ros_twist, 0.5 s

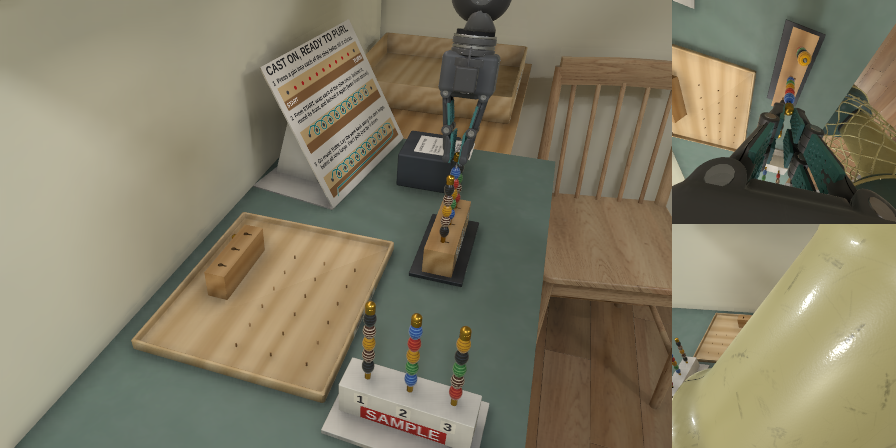R 631 -322 1009, -2 26 -97, -99 -10 0, 11. Base. Camera 454 513 1443, 35 -75 -57, -91 -42 0

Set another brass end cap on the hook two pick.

twist: {linear: {x: 0.000, y: 0.000, z: -0.017}, angular: {x: 0.00, y: 0.00, z: 0.00}}
gripper: {position: 0.000}
cmd_vel: {linear: {x: 0.000, y: 0.000}, angular: {z: 0.000}}
